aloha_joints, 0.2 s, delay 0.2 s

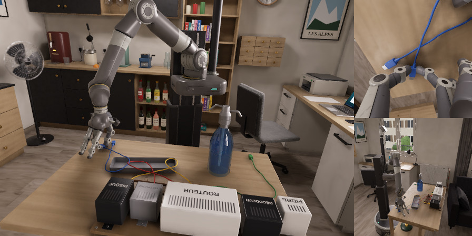R joints 63 51 -6 104 -1 30 -41, 249 -496 822, -3 -1 -100, 77 -64 -1, 9, tips 0 -16 174, 30 113 166, 0 17 177, -30 107 171. Torso joints 833. Base. Camera 1278 -367 1354, -91 21 -36, 21 98 4
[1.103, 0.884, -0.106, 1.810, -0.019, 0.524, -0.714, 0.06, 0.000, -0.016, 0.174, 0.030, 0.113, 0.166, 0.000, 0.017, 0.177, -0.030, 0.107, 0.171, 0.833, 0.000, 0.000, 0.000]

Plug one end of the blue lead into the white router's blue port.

[1.094, 0.866, -0.110, 1.822, -0.022, 0.533, -0.711, 0.00, 0.000, 0.021, 0.151, 0.030, 0.100, 0.174, 0.000, -0.039, 0.136, -0.030, 0.108, 0.170, 0.833, 0.000, 0.000, 0.000]
